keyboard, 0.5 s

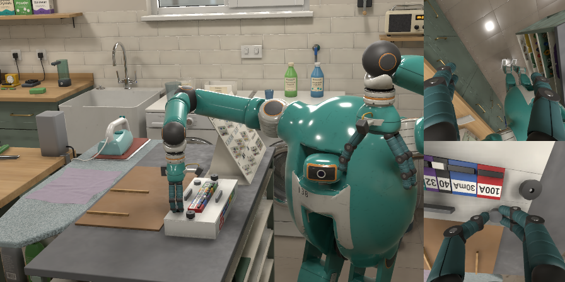R -135 682 1490, -1 100 -1, -5 -1 -100, 15, tips 0 -16 145, 12 15 147, -12 17 147. L 319 406 1012, 0 100 0, -73 0 69, 126, tips 0 75 145, 12 -74 147, -12 -74 147. Base. Camera 1647, -1 30 95, 100 5 0

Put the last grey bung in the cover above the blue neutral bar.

R> r10 z12 thumb 0 -16 3 index 0 14 2 middle 0 14 2
